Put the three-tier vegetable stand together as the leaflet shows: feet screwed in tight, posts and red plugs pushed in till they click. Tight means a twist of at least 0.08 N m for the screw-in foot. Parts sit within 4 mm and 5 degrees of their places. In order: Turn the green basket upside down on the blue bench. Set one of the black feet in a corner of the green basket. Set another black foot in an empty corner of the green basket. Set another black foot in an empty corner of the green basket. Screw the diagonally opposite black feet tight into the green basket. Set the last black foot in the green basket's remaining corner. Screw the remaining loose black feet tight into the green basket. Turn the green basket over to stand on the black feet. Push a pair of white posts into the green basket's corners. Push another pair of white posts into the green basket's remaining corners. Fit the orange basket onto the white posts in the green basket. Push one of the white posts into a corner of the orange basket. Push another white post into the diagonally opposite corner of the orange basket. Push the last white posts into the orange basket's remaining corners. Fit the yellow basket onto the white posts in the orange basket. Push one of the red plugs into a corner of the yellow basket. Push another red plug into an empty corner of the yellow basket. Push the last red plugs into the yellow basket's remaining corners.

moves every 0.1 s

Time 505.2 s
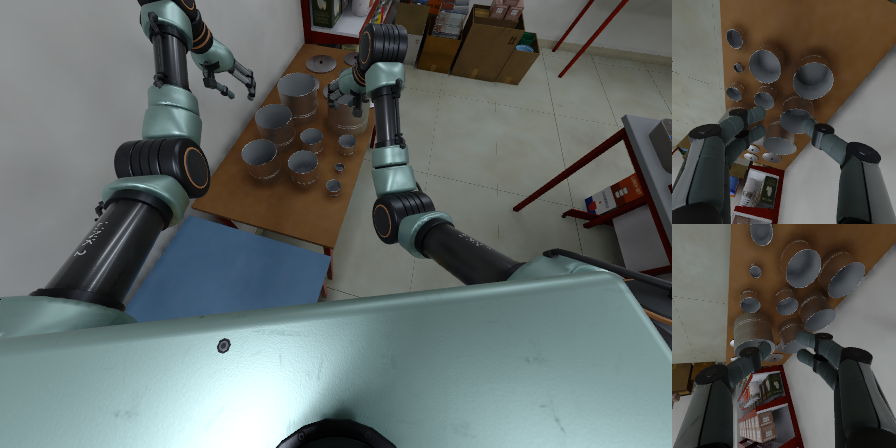C563 R504604403473581552404478484028t500477646i512522647m488522647e532598305 L431598404513594530401513503040t500529645i512472647m488472646e431570311

hold
hold
hold
hold
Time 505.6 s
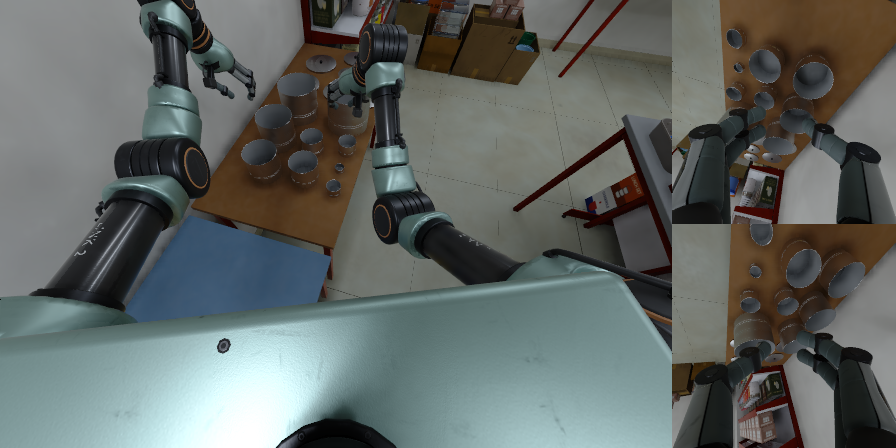C563 R504604403473581552404478484028t500477646i512522647m488522647e532598305 L431598404513594530401513503040t500529645i512472647m488472646e431570311

L495509493500499497500
L488521488499498494500
L480531481499498492500
L476534475499498490500
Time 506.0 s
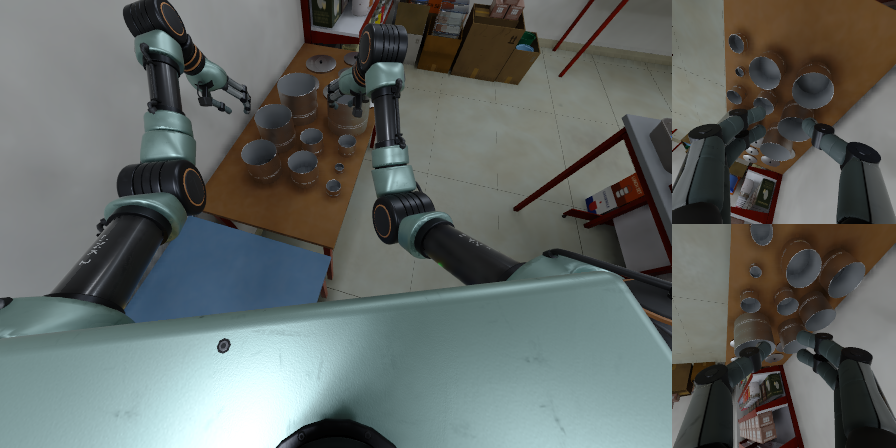C563 R504604403473581552404478484028t500477646i512522647m488522647e531598305 L425608398521593530402522500040t500529645i512472647m488472646e426579307

L475535469498498489500
L475533464498499489500
L476530461498500491500
L477527460498500492500
